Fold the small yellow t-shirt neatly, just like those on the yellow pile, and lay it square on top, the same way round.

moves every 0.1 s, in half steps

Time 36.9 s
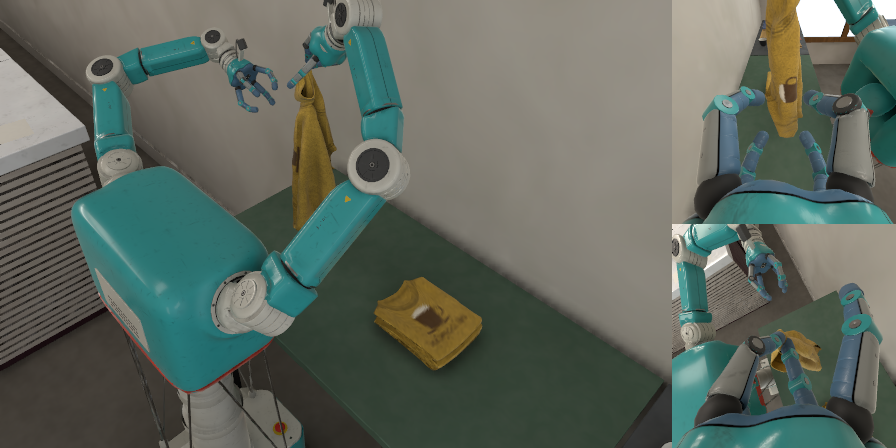C542 R482639533458570558569566470000t500493625i575500622m500503627r425500622e511645446 L450679569562533428462433436059t500536623i536500623m500464623r464500623e348674589

R501496493500488470500 L501510493
R503494492499488469500 L503508492
R502494490499488469500 L503508492499500498500
R503494492499488469500 L501510493
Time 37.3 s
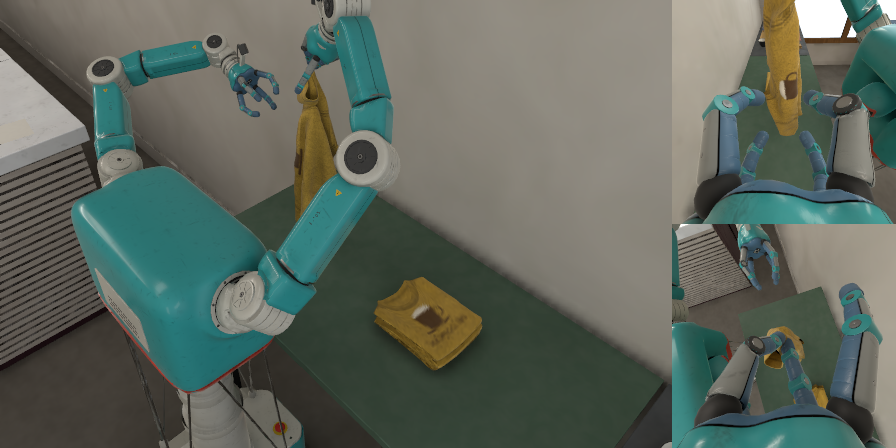C542 R483638531471579554586547478000t500493625i575500622m500503627r425500622e507642447 L451682568562532428461433437059t500536623i536500623m500464623r464500623e348675589

R503496492501488468500 L501510493
R501494493501488468500 L503510492
R503494492500488466500 L503510492497500499500
R503494492500488466500 L503510492
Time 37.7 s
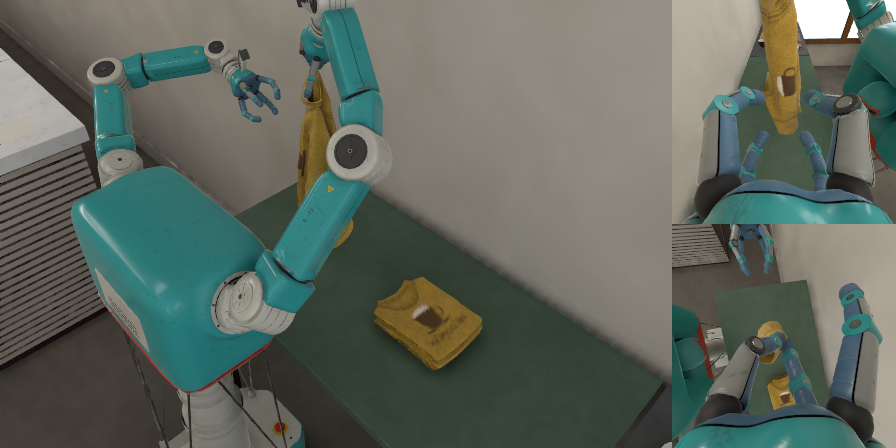C542 R484638530484583553595527486000t500493625i575500622m500503627r425500622e503639447 L451684567562531428461433437059t500536623i536500623m500464623r464500623e348676590

R503496492500488466500 L503512492
R502496490500488466500 L503512492499500498500
R502496490498488467500 L503510492
R503494492498488467500 L501510493
